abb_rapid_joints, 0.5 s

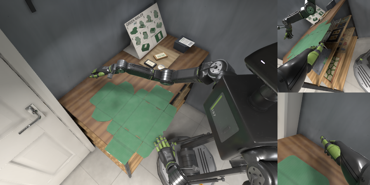R joints 42 27 -5 64 18 -50 25, 695 -428 945, 38 9 -92, 84 -46 30, 0, tips 65 96 80, 23 68 98, 5 70 104, -13 65 98, -30 58 84. L joints 9 41 -43 123 60 -57 -34, 287 52 827, 2 -18 -98, -16 97 -18, 29, tips 56 -104 74, 26 -140 101, 5 -154 100, -17 -145 97, -40 -122 85. Torso joints 465. Base. Camera 457 267 1770, -3 -58 -82, -100 4 0
T_ROB_R: MoveAbsJ [42.0,27.5,-5.3,64.0,18.1,-50.5,25.5], vmax, fine, tool0;
T_ROB_R: g_MoveTo 0.0;
T_ROB_R: Set_thumb [64.5,95.8,79.8];
T_ROB_R: Set_index [22.9,67.5,97.6];
T_ROB_R: Set_middle [4.7,69.6,103.6];
T_ROB_R: Set_ring [-12.8,64.6,98.5];
T_ROB_R: Set_little [-30.3,57.8,84.4];
T_ROB_L: MoveAbsJ [8.8,40.8,-43.0,122.9,60.3,-56.6,-33.9], vmax, fine, tool0;
T_ROB_L: g_MoveTo 28.5;
T_ROB_L: Set_thumb [55.7,-103.7,74.1];
T_ROB_L: Set_index [26.3,-140.4,100.8];
T_ROB_L: Set_middle [4.5,-154.1,100.5];
T_ROB_L: Set_ring [-17.4,-145.3,97.1];
T_ROB_L: Set_little [-39.8,-122.5,85.0];
Set_torso [464.8];
Set_base [0.0,0.0,0.0];

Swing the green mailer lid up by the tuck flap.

T_ROB_R: MoveAbsJ [43.4,26.8,-5.3,61.2,18.1,-48.1,24.9], vmax, fine, tool0;
T_ROB_R: g_MoveTo 0.3;
T_ROB_R: Set_thumb [64.4,95.6,79.9];
T_ROB_R: Set_middle [4.7,69.6,103.5];
T_ROB_R: Set_little [-30.6,58.6,84.4];
T_ROB_L: MoveAbsJ [7.8,40.5,-43.8,120.6,60.1,-54.7,-36.1], vmax, fine, tool0;
T_ROB_L: g_MoveTo 27.7;
T_ROB_L: Set_thumb [55.7,-103.7,74.0];
T_ROB_L: Set_index [26.6,-143.1,97.3];
T_ROB_L: Set_middle [4.2,-152.6,103.0];
Set_base [-0.2,-0.1,0.0];
